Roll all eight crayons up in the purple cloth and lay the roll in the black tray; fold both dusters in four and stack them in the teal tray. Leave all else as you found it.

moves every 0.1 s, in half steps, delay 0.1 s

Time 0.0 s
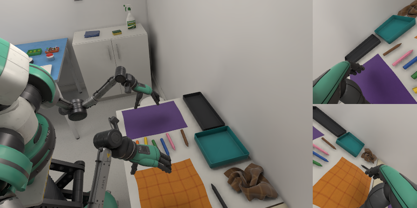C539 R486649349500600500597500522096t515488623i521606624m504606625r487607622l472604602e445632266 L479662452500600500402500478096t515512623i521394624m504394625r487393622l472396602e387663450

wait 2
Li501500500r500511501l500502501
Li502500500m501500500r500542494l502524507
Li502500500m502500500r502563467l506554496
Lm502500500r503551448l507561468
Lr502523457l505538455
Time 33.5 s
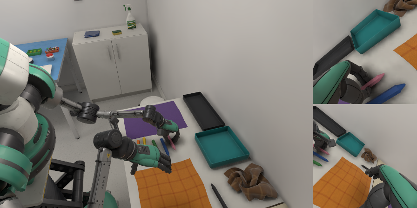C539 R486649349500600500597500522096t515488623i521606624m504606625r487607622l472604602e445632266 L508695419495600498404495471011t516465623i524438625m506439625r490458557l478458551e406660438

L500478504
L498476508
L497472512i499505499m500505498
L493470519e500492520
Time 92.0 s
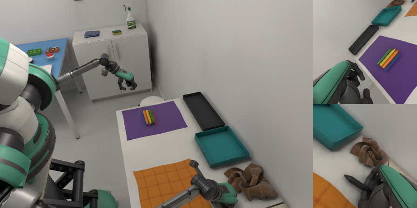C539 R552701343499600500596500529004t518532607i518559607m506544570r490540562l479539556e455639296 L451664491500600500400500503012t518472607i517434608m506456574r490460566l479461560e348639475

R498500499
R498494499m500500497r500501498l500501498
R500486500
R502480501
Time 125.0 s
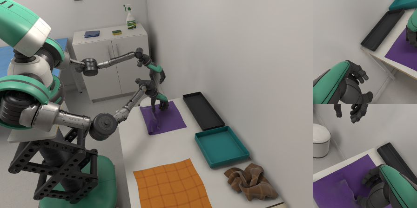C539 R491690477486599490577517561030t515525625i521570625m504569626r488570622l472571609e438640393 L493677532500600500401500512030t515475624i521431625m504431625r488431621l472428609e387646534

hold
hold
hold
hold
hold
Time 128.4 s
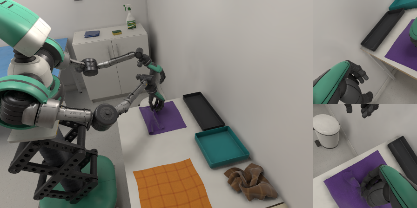C539 R484690477470593477573538557000t516547620i520558624m504556623r488557622l473560609e438635401 L493677532500600500401500512030t515475624i521431625m504431625r488431621l472428609e387646534

Rt502512494r500497500l500497500
R501500502i499487495m501497499
Rt502513494
Rm500497499l500499500
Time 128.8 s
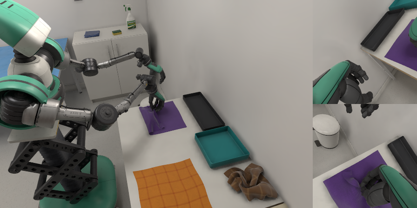C539 R485691477470593477573537557000t516548619i522557624m504555623r487554622l472556609e438635402 L493677532500600500401500512030t515475624i521431625m504431625r488431621l472428609e387646534

Ri499487495r500499500
Rm500496499
Rt502513494i498486495l500499500
hold
Rt503514493m500496498r500499500l500499500
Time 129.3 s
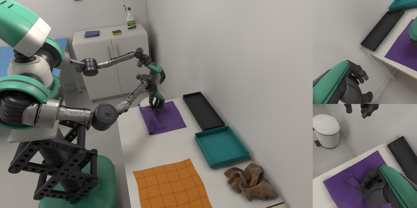C539 R485691478470593477573537557000t515548620i522556624m504554623r488553622l472555609e438635402 L493677532500600500401500512030t515475624i521431625m504431625r488431621l472428609e387646534

Rt504515493i500486495m500495498r500498500l500499500
Rt504515493
hold
R503502503t503516492i498486494m501494498l500499500
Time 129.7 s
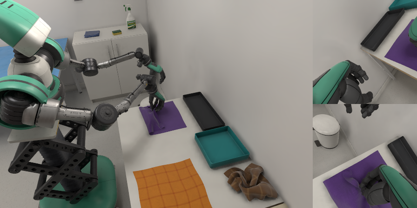C539 R485691478470593477573537557000t515548620i522554625m504554624r488551622l472554609e438635402 L493677532500600500401500512030t515475624i521431625m504431625r488431621l472428609e387646534

R507504504r500499500
R511504507l501499500
R511504507l501499500
R507504506
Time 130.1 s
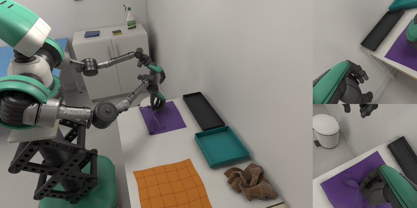C539 R486692479470593477573538557000t515548621i522555625m504554625r488550622l472553609e438634404 L493677532500600500401500512030t515475624i521431625m504431625r488431621l472428609e387646534

R507506504i498485494r500499500l500499500e505488505
R507508504e505486505
R508508502t504517492m500493497e503490507
hold
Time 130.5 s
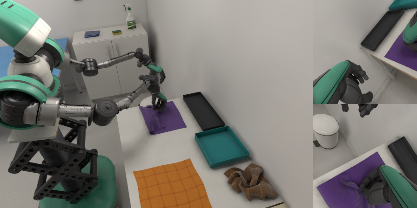C539 R488693480470593477573538557000t513548621i520555625m504554625r488550622l472552609e438632406 L493677532500600500401500512030t515475624i521431625m504431625r488431621l472428609e387647534

Rl500499500
Rt505517491i499484493r500499500
hold
R500500500
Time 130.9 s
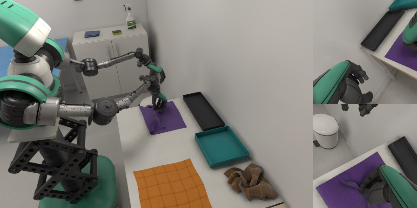C539 R488694480470593477573537557000t513549621i520555625m503555625r488549622l472551609e438632406 L493677532500600500401500512030t515475624i521431625m504431625r488431621l472428609e387647534

hold
hold
hold
hold
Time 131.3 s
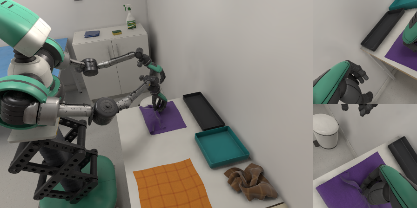C539 R488694480470593477573537557000t512549620i519555625m503555625r488549622l472551609e438632407 L493677532500600500401500512030t515475624i521431625m504431625r488431621l472428609e387647534

hold
hold
hold
hold
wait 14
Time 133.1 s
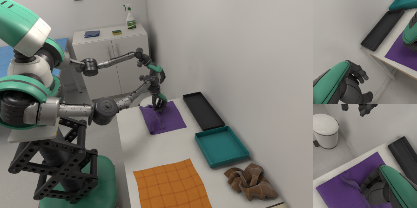C539 R488694480470593477573537557000t512549620i519555625m503555625r488549622l472551609e438632407 L493677532500600500401500512030t515475624i521431625m504431625r488431621l472428609e387647534

hold
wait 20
R504500499506500491500
R508502500512500484500
R507504497514500483500m502492496
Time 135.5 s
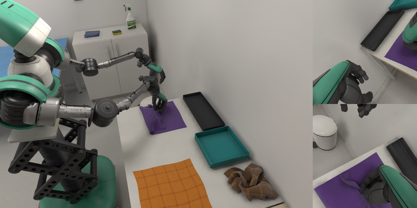C539 R489694480475595480574533558000t512549620i519555625m503555625r488549622l472551609e438632405 L493677532500600500401500512030t515475624i521431625m504431625r488431621l472428609e387647534

R506502499514500485500
R504502501509500490500
hold
hold
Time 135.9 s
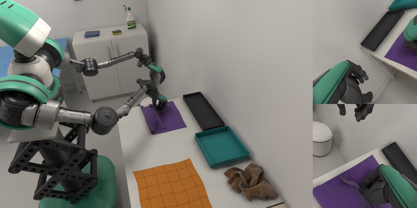C539 R491694480484598487577521560000t512549620i518555625m504556626r488549622l472551609e439636398 L493677532500600500401500512030t515475624i521431625m504431625r488431621l472428609e387647534

hold
hold
hold
R500500500505500495500t506516493i501485494r500501500
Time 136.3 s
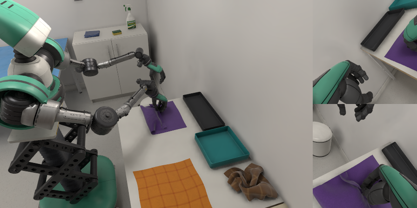C539 R491695480484598487577521560000t512549620i518555625m504556626r488549622l472551609e439637397 L493677532500600500401500512030t515475624i521431625m504431625r488431621l472428609e387647534

R502498500509500490500t504506497i501491496m500496497r500505500l499504500
R502498500509500488500t503491502i501501499m500503499r500511500l499509500
R503498503511500486500t503488504i501502500m500501500r500508500l500506500
R501498502511504486500t503481504i502509500m500507500r500509500l500508500
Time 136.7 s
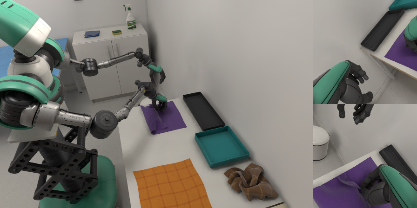C539 R492694481491599493578511561000t513545621i520555625m504557625r487556622l472557609e438638394 L493677532500600500401500512030t515475624i521431625m504431625r488431621l472428609e387647534

R500498500512508484500t502480502i502514500m500511500r500510500l500510500
R500498502512512482500t501484501i501510500m500509500r500509500l500510500
R500500500512512484500t500489500l501507500
Rt500494500
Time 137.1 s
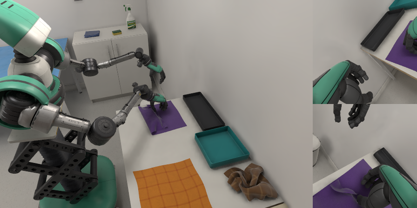C539 R493694481503600502583496556028t516524624i521568625m504567625r487567622l472567609e437642389 L493677532500600500401500512030t515475624i521431625m504431625r488431621l472428609e387647534

hold
R500500500t500499500l500501500
R500500500500500498500
Rt499501500
R498500500500500500500t499502500
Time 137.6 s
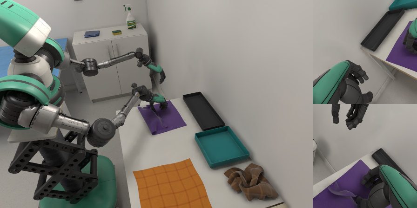C539 R493694481505600504583493555031t516522624i521568625m504567625r487568622l473570609e436643387 L493677532500600500401500512030t515475624i521431625m504431625r488431621l472428609e387647534

Rt499502500
Rt500502501
R500498502t500503500
R499496512
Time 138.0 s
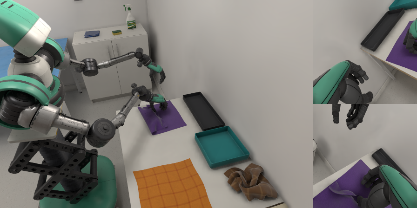C539 R493694481506600504583493555029t515524624i521568625m504567625r487568622l472570609e436643387 L493677532500600500401500512030t515475624i521431625m504431625r488431621l472428609e387647534

R497494520
R495496521
R493498521
R492500517e501494515
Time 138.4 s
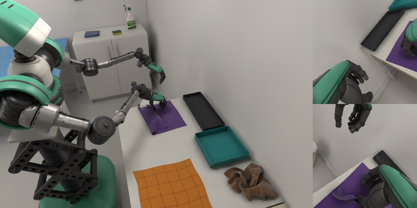C539 R492694485506600504583493555026t515526624i521568625m504567625r487568622l472570609e436643391 L493677532500600500401500512030t515475624i521431625m504431625r488431621l472428609e387647534

R489500514e502494511
R487502513
R487506513
R491504512
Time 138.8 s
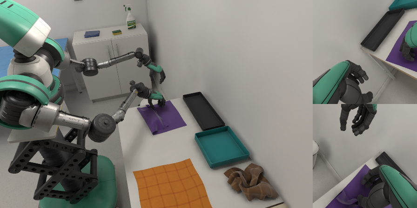C539 R490694489506600504583493555026t515526624i521568625m504567625r487568622l472570609e436642393 L493677532500600500401500512030t515475624i521431625m504431625r488431621l472428609e387646534

R493502513
R495500513
R497500514
R499498514
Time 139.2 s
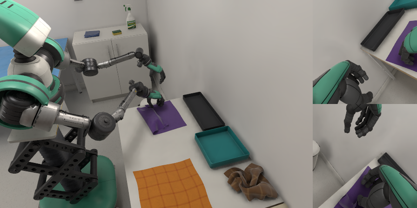C539 R488695491506600504583493555026t515526624i521568625m504567625r487568622l472570609e435643396 L493677532500600500401500512030t515475624i521431625m504431625r488431621l472428609e387646534

R501498515
R504498517
R506498518
R510498517
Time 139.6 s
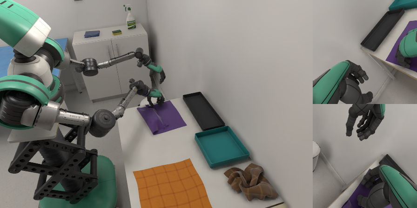C539 R489695495506600504583493555026t515526624i521568625m504567625r487568622l472570609e435642400 L493677532500600500401500512030t515475624i521431625m504431625r488431621l472428609e387646534

R513494515
R516492512e506482518
R516490510e508478516
R519488507e509478514
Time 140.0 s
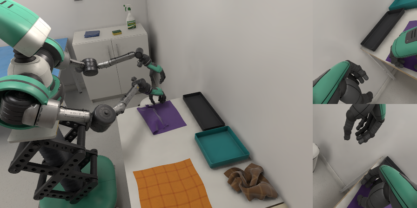C539 R491694498506600504583493555026t515526624i521568625m504567625r487568622l472570609e435639404 L493677532500600500401500512030t515475624i521431625m504431625r488431621l472428609e387646534

R517488506e507482512
hold
hold
hold
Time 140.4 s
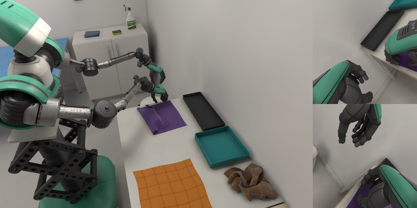C539 R494692499506600504583493555026t515526624i521568625m504567625r487568622l472570609e436636407 L493677532500600500401500512030t515475624i521431625m504431625r488431621l472428609e387647534

hold
R499478494
R501456486
R506452477 L501498496
R510458467t500497500i500503500m500503500r500503500l500503500 L502498490t500501500i500499500m500499500r500499500l500499500
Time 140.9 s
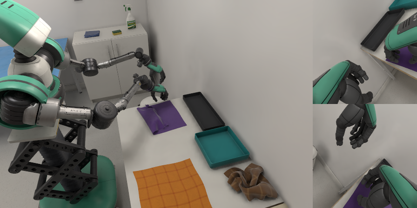C539 R495687498506600504583493555026t515526624i521568625m504567625r487568622l472570609e438635404 L493677532500600500401500512030t515475624i521431625m504431625r488431621l472428609e387647534

R517468453498500501500 L507500481
R524480440 L511500472m500499500r500499500
R531488429499500504500e513492444 L513500464
R535492422499500504500e512492441 L513500462
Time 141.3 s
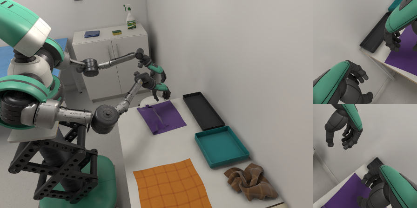C539 R498680488506600504583493555032t515524624i521570625m504570625r487571622l472572609e441634395 L494677528500600500401500512031t515476624i521430625m504430625r488430621l472427609e388647533

R538492418497500503500e509494443 L513498462
R538496418e507496444 L512500460
R537494420499500504500 L513498462
R537492420499500504500 L514498460
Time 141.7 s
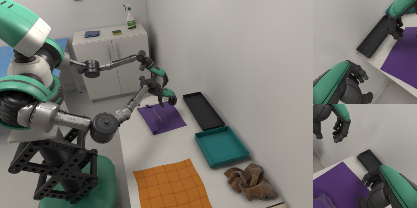C539 R506679471503600502584496555032t515523624i521571625m504570625r487571622l472573609e443633382 L497677520500600500401500512031t515476624i521430625m504430625r488429621l472427609e391647530

R538494418 L514500460
R538494418498500501500 L513500464
R537494420497500503500 L507498479
R534494426 L502498492
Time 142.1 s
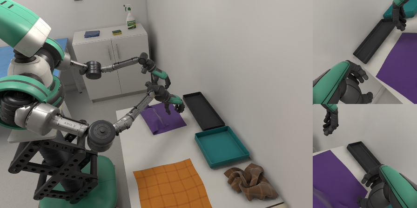C539 R514677453502600501584498555032t515523624i521571625m504570625r487571622l472573609e442631371 L500677511500600500401500512031t515476624i521430625m504430625r488429621l472427609e395648526

R521496454
R506498485
hold
hold
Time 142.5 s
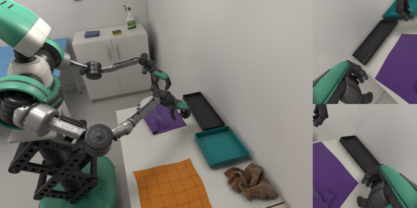C539 R519677443500600501584499555032t515523624i521571625m504570625r487571622l472573609e442630366 L500677510500600500401500512031t515476624i521430625m504430625r488429621l472427609e395648525

hold
R485500511500504500500t500497500i500503500m500503500r500503500l500503500 L499500512
R471500520500506500500t500491500i500508500m500509500r500509500l500508500e499498498 L498500524
R463502524498506501500t500486500i500513500m500514500r500513500l500513500 L499498531
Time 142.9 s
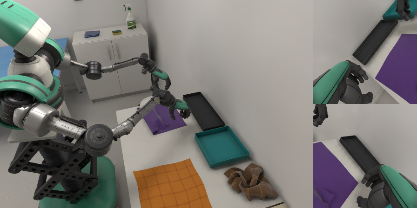C539 R518677443500600501584499554033t515523624i521571625m504571625r487571622l472573609e442631366 L500677511500600500401500512031t515476624i521430625m504430625r488429621l472427609e395648525

R463500524500506500500t500483500i500516500m500517500r500515500l500515499 L499498529
R463502524500506500500t500482500i500517500m500517500r500517500l500515497 L497500528
R466502523500508500500t500482500i500517500m500517500r500518500l500514495 L497498528
R465500525500508500500t500483499i499513500m500516500r500517499l500513494 L499500529
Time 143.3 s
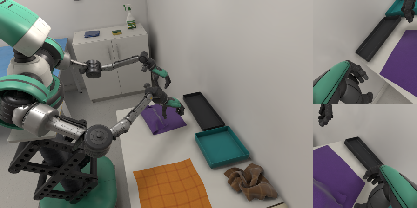C539 R511677448501600500586499550065t515507624i521587625m504587626r487586622l472589609e441631366 L500677517500600500401500512031t515476624i521430625m504430625r488429621l472427609e394646527

R463500524500506502500r500511499 L500500527
R463500524500506502500i500505499 L498500516
R463500524500506500500
R463500524500506500500
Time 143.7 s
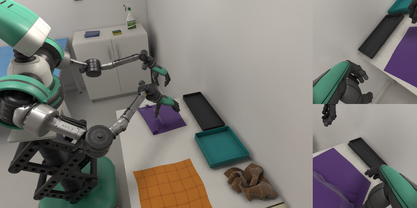C539 R503677453500600500589500546096t515488623i521603625m504605626r487606621l472603603e440633367 L500677523500600500401500512031t515476624i521430625m504430625r488429621l472427609e394645529

R466502523500508500500 L500498500
R465502525500508500500
R465500525500506500500
R466500521500506500500
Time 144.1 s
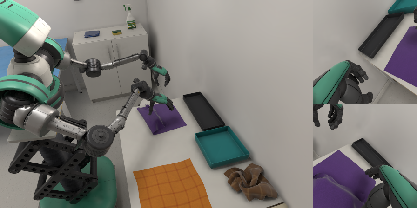C539 R496678459500600501591499540096t515488623i521605624m504606626r487606621l472604602e440635370 L500677523500600500401500512031t515476624i521430625m504430625r488429621l472427609e394645529

R471504520500506500500
R475504517e504500511
R483506510
R488506507
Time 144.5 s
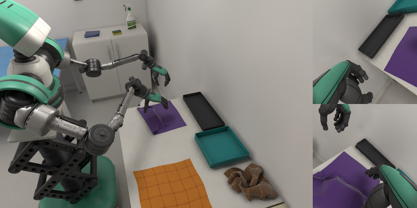C539 R488678464501600501593499536096t515488623i521605624m504606626r487606621l472604602e440637373 L500677523500600500401500512031t515476624i521430625m504430625r488429621l472427609e394645529

R490508508
R490510506
R490510506
R490508506
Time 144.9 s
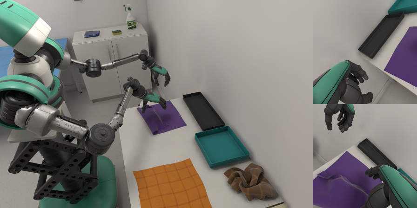C539 R486680465500600501593499536096t515488623i521605624m504606626r487606621l472604602e439638374 L500677523500600500401500512031t515476624i521430625m504430625r488429621l472427609e394645529

R490508506
R491510504
R493512504
R495516503
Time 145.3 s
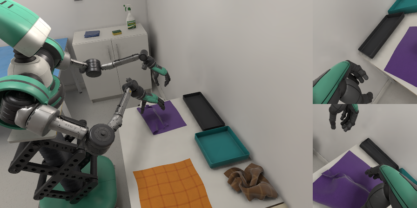C539 R484682467500600501593499536096t515488623i521605624m504606626r487606621l472604602e439639374 L500677523500600500401500512031t515476624i521430625m504430625r488429621l472427609e394645529

R498520501
R498524500
R500524500
R500524500
